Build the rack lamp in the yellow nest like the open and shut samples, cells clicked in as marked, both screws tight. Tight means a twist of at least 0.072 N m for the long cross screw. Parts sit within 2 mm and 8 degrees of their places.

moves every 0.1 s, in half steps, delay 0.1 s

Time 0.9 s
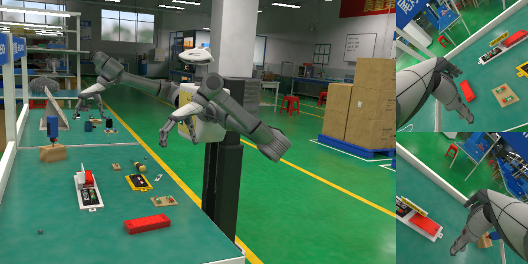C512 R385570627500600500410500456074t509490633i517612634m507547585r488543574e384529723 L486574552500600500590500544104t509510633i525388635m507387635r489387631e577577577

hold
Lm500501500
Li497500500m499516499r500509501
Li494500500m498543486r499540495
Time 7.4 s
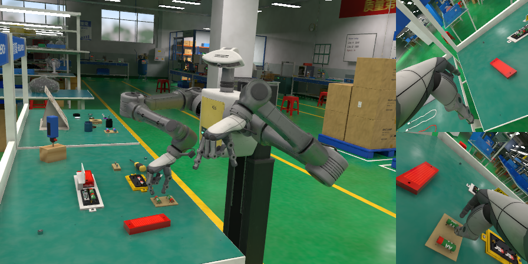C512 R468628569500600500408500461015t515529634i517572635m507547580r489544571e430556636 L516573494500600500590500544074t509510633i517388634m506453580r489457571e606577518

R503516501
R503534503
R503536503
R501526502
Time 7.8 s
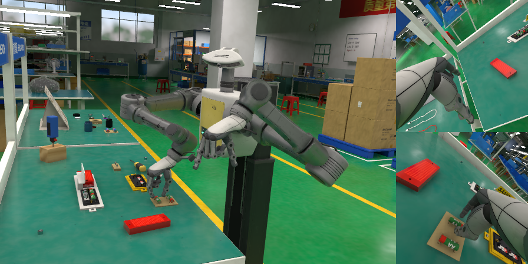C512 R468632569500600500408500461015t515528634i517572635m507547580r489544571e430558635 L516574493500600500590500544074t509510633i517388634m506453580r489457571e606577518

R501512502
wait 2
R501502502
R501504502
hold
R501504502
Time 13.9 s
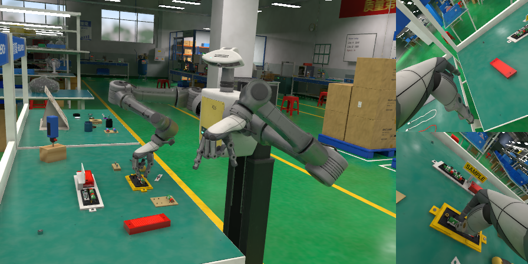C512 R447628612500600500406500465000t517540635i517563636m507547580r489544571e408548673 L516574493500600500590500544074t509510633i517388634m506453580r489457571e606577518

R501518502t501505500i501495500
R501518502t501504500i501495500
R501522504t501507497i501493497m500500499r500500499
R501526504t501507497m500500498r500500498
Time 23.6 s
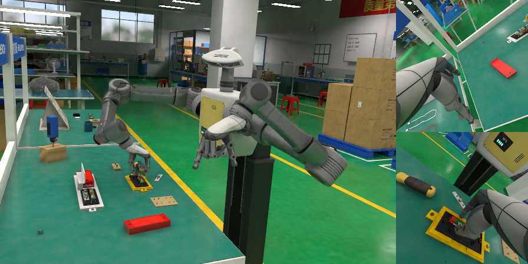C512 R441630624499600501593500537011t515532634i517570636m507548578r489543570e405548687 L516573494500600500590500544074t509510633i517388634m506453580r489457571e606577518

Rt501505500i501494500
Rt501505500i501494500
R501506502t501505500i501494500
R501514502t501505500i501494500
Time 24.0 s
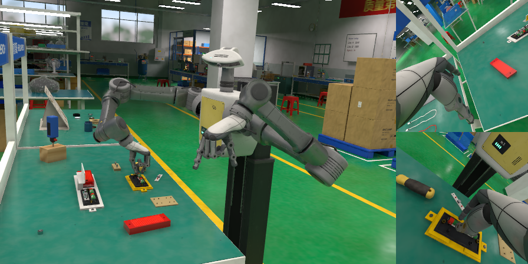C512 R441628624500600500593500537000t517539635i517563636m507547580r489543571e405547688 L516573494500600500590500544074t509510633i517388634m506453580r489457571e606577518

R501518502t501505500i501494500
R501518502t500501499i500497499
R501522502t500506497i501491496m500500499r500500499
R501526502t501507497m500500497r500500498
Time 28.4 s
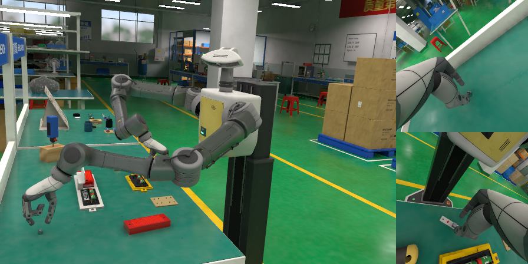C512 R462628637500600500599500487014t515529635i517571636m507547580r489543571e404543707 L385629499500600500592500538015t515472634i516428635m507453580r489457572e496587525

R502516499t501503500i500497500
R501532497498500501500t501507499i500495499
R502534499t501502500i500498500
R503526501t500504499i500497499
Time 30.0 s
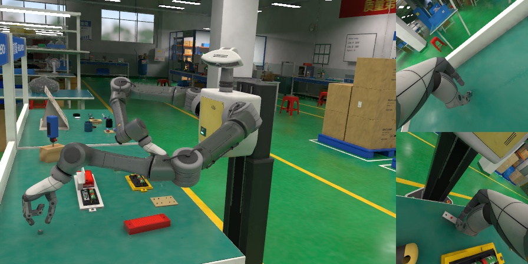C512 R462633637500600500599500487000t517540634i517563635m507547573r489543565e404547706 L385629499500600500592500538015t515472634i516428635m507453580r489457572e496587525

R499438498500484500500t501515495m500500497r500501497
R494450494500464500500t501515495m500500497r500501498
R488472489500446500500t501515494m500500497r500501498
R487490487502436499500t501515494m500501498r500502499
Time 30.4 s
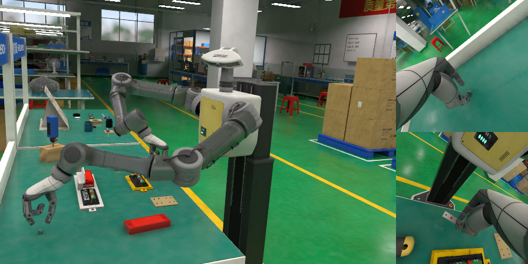C512 R461622636500600499600500505000t517540634i517563635m507548570r489545561e404541705 L386628499500600499592500538015t515472634i516428635m507453580r489457572e496587525

R487496487503434501500t501515495m500501498
R487498487501434502500t501514495i503485494
R488500489500432500500t501514495e510496425
R488500489500432500500t501515495
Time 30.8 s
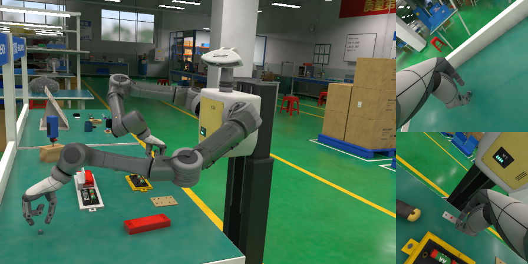C512 R458621633501600499587500549000t517540634i518563635m507549568r489547560e405542691 L385629499500600500592500538015t515472634i516428635m507453580r489457572e496587525

R487500487501432502500t501515495
R487500487501434502500t501515495
R488500489501434502500t501515495
R486500490501434502500t501515495
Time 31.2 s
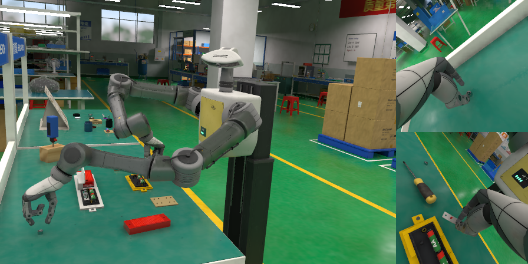C512 R455622630501600500555500584000t517540634i518562635m507549567r489547560e408540677 L385629499500600500592500538015t515472634i516428635m507453580r489457572e496587525

R486500490499432503500t501515495
R485500488499432503500t501515495
R488500489501432502500t501515495
R488500489501434502500t501515495
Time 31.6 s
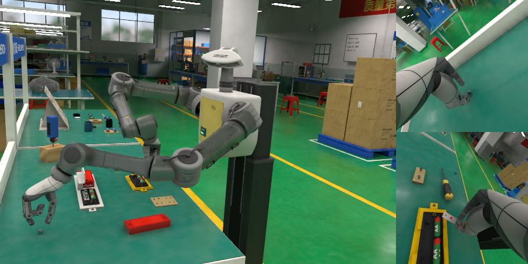C512 R451622628501600500509500600000t517540634i518562635m507549567r489547560e411538667 L385629499500600500592500538015t515472634i516428635m507453580r489457572e496587525

R486498490500434500500t501515495e519478468
R486498490500434500500t501515495
R486498490499432503500t502515495
R488500489499434503500t502515495
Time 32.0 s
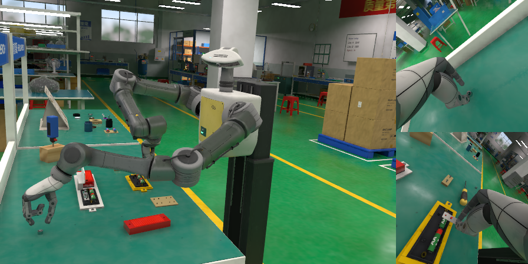C512 R448622625501600501462500593000t517540634i518562635m507549567r489547560e415534660 L385629499500600500592500538015t515472634i516428635m507453580r489457572e496587525

R488498489500434500500t502515495
R488498489500434500500t502515495
R486498490498434501500t502515495
R487498492498434501500t502515495
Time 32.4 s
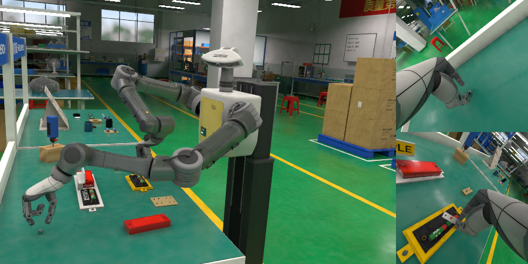C512 R446622622501600501424500565000t517540634i518562635m507549567r489547560e417530658 L385629499500600500592500538015t515472634i516428635m507453580r489457572e496587525

R487498492501434502500t502515494
R488498489501434502500e500472517
R488498489498436501500e500472523
R486498490498434501500
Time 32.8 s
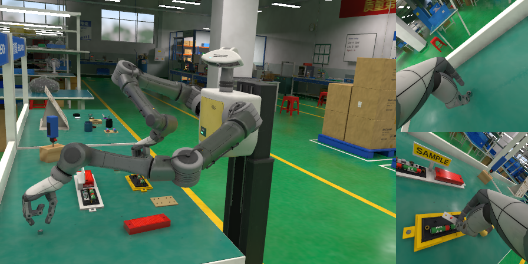C512 R443622620500600501403500522000t517540633i518562635m507549567r489547560e418524660 L385629499500600500592500538015t515472634i516428635m507453580r489457572e496587525

R486498490498434501500
R487500492500436500500
R489506491500442500500
R492524496498460501500
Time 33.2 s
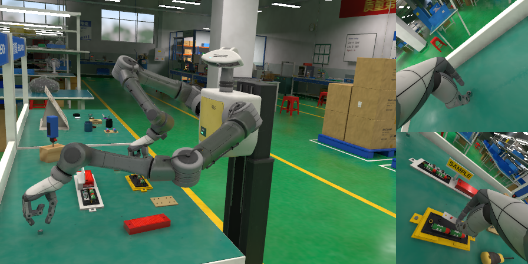C512 R440622617500600501403500476000t517540633i518562635m507549567r489547560e416519668 L385629499500600500592500538015t515472634i516428635m507453580r489457572e496587525

R497540499497478499500
R500532500
R501512502500498500500
hold
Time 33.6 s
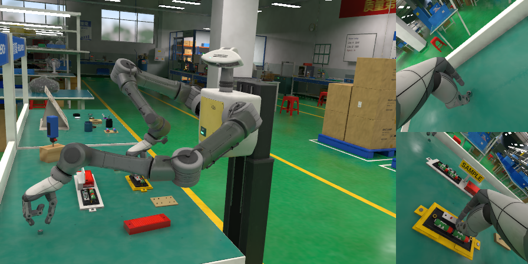C512 R439628616500600500408500462000t517540633i518562635m507549567r489547560e414523671 L385629499500600500592500538015t515472634i516428635m507453580r489457572e496587525

hold
hold
hold
R499504503497504497500
R497510503494508496500
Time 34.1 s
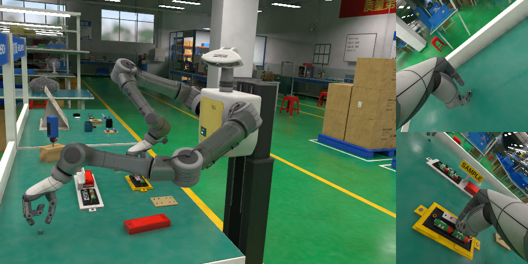C512 R439628617500600501408500462000t517540633i518562635m507549567r489547560e414523671 L385629499500600500592500538015t515472634i516428635m507453580r489457572e496587525

R497512503495508498500
R499510504
R501510502
R501510502
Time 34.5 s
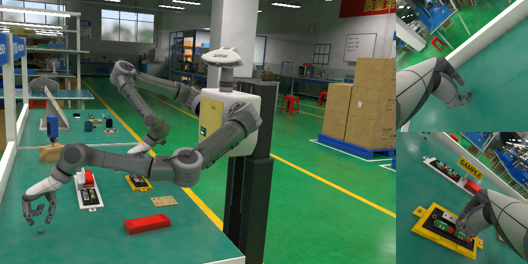C512 R438631617501600498406501466000t517540633i518562635m507549567r489547560e413525671 L385629499500600500592500538015t515472634i516428635m507453580r489457572e496587525

R501506502
hold
hold
L503514501501502502500t501498500i500501500
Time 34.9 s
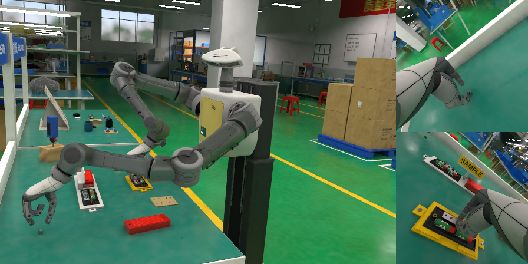C512 R438632617501600498406501466000t517540633i518562635m507549567r489547560e412527671 L385629499500600500592500538015t515472634i516428635m507453580r489457572e496587525

L504530499t500497500i500502500
L504534499t501493499i501507499m500500498r500500498
L501524502500500500500t501498500i500502500m500499500r501500500
L501514504t501497500i500504500m500500501
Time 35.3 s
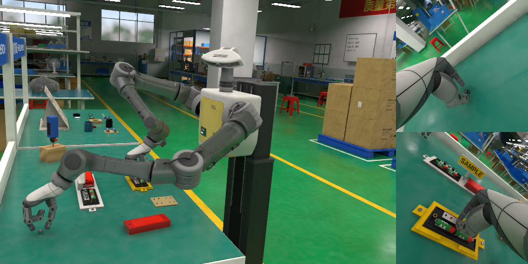C512 R438632617501600498406501466000t517540633i518562635m507549567r489547560e412527671 L386634498500600500593500538010t515468634i517430635m507453580r489457571e496589525

L501506504t500498501m500500501r500500501
Lt500497500i500504500
Lt501496500i500504500
Lt501495500i500504500
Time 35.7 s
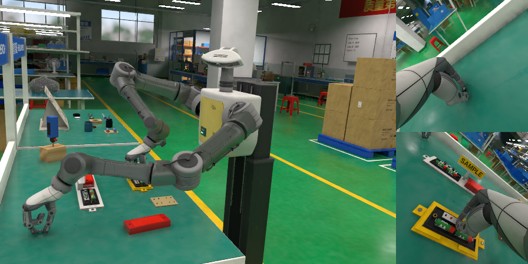C512 R438632617501600498406501466000t517540633i518562635m507549567r489547560e412527671 L386636498500600500593500538005t516465634i517434635m507453580r489457571e496590526

Lt500499500i500501500
Rt503511496i501489496 Lt500495498i501505498m500500499r500500499
Rt501504499i500496499 L503494501t501491497i502509497m500500496r500500497
Rt500499500i500501500 L503486503t501489496i502511496
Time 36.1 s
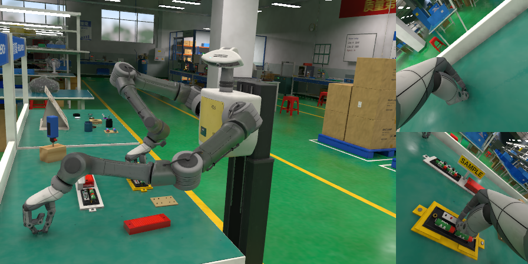C512 R438632617501600498406501466000t517540633i518562635m507549567r489547560e412527671 L386636498500600500593500538003t516464634i517436636m507453580r489457571e496590526

R501498502 L503476503t500490497m500500497r500500497
R499498503t500499500i500501500 L502466506t501489497m500500497r500500497
Rt500499500 L505448513500502500500t501489497m500500497r500500497e499474490
R499496503t499497500i500503500 L511436526500504500500t501489497m500500497r500500497
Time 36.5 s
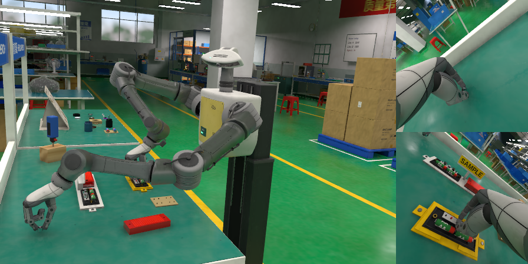C512 R438632617501600498406501466002t517538633i518564635m507549567r489547560e412527671 L386632498500600500593500538002t516463634i518437635m507453576r489457567e497589525

R501486502t499496500 L531444559500510500500t501489497m500500497r500499497
R499472503t499496500i500502500 L547466594500516500500
R492452507500502500500t499497500i499501500m500499503r500499503 L556486614501520497500t501489497m500500497r500499497
R478436516500506500500t500497500i499502500m500499505r500499506 L559494622501522497500
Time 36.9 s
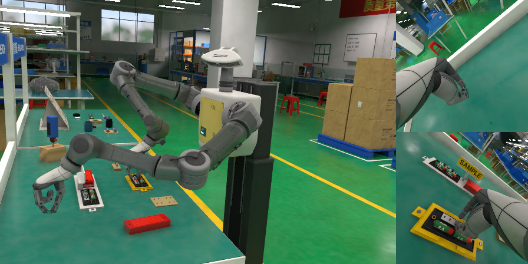C512 R437629617501600498406501466007t516534634i518567635m507549567r489547560e413524672 L391622509499600499595501532002t516463634i518437635m507453572r489456563e503588520

R448434533500514500500t499494500i499506500m500499509r500499506e503444575 L557498624502522499500t501489497m500500497r500499498
R418438549500520500500t498491500i499509500r500499505e500450599 L559500622502522499500
R399444558500524500500t498490500i499511500m500501504r500498504e500460612 L559500622501522497500t501489497m500499498r500498499
R396446561501524502500t498489500i499511500m500500502r500498504 L559500623501522497500
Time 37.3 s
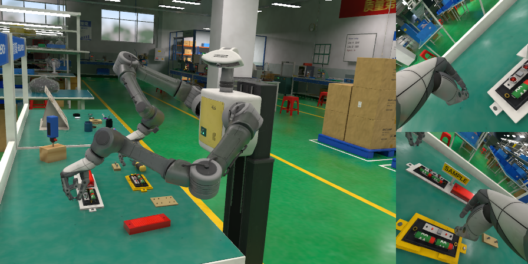C512 R427617622501600498403501474016t515528634i517573635m507547576r489545567e413513687 L403621533499600499599501517002t516463634i518437635m507452569r489455561e512594518

R396446561501524502500t498489500i500511500m500500502 L559500622501522497500e508516504
R398446560503526501500t498489500i500511500m500500503 L559500622501522497500
R399446558502526499500t499492500i501508500 L559498622501520497500
R399448558503526501500i500505500 L559500622504520499500
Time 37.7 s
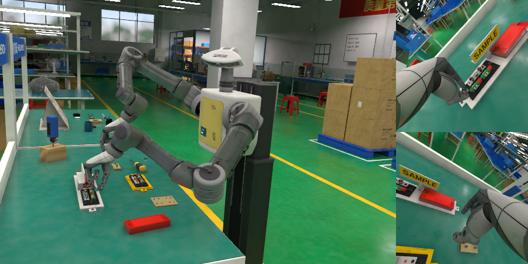C512 R406606634501600498400501492038t513514634i516588635m507547579r489543571e415508709 L415621558499600499600501502003t516463634i518437635m507452568r489453560e515598518

R397448558501526502500 L559500622502522499500
R398448560501526502500 L559502622501522497500
R398446560501524502500e512498542 L559500622501522497500
R397446558501524502500e510496528 L559500622501522497500
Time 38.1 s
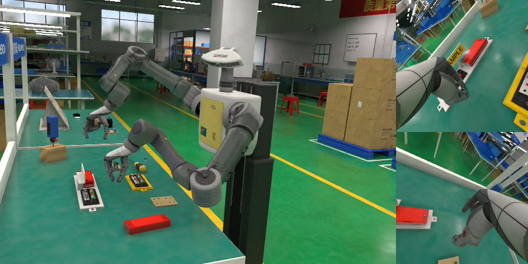C512 R384595646501600499401501510045t512509634i516593635m507547580r489543571e418507723 L427622582499600499599501487003t516463634i518437635m507452568r489453560e512603522

R399446556501524502500 L557500618502522499500
R399448558503526501500 L553506606502520499500
R399448558503526501500 L539524576500514500500
R399450558501526502500 L520538540499508498500
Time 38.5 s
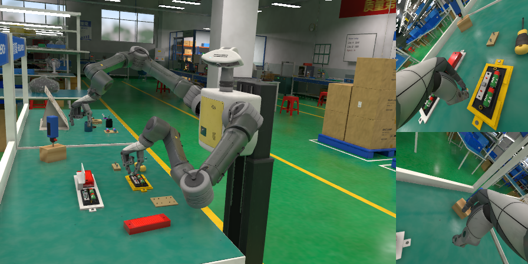C512 R362584659501600499404501527045t512509634i516593635m507547580r489543571e420507729 L438622606499600500596501473003t516463634i518437635m507452568r489453560e505608530

R397456558501524502500 L509530514
R395466557501522502500 L505512502
R395480557501522504500
R399490556501520504500
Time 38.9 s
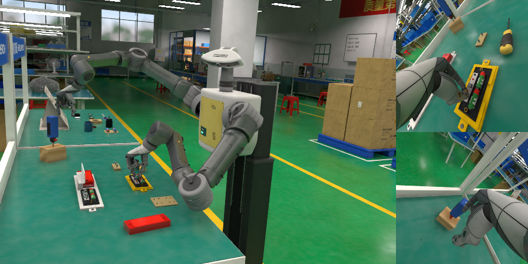C512 R340576671502600499410502544045t512509634i516593635m507547580r489543571e418509728 L441628612500600499595500470003t516463634i518437635m507452568r489453560e505612533

R418498545501516504500
R443500532501510504500
R473500514501506504500
hold
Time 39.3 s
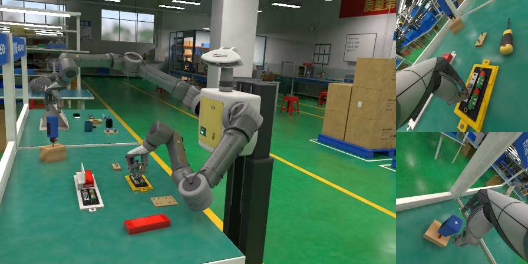C512 R323575681501600499416501554045t512509634i516593635m507547580r489543571e413515722 L440628612500600500595500470003t516463634i518437635m507452568r489453560e505612533

R503498497501500502500
hold
hold
hold
hold
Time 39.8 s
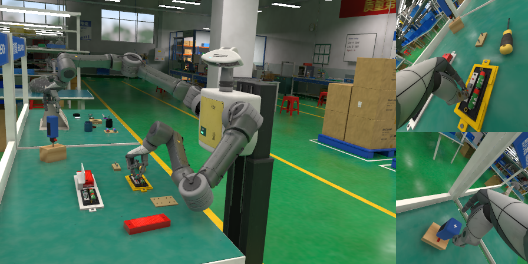C512 R321575682500600500416500555045t512509634i516593635m507547580r489543571e413516721 L441628612500600500595500470003t516463634i518437635m507452568r489453560e505612533

L501498497
R505494496
hold
hold
L504500499
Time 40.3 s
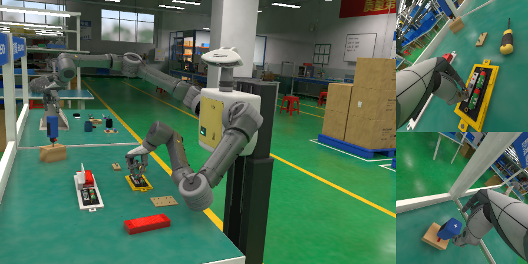C512 R321575681500600500416500555045t512509634i516593635m507547580r489543571e413515721 L440628611500600500595500470003t516463634i518437635m507452568r489453560e506612533

hold
L504504499
L501510497
L501516496
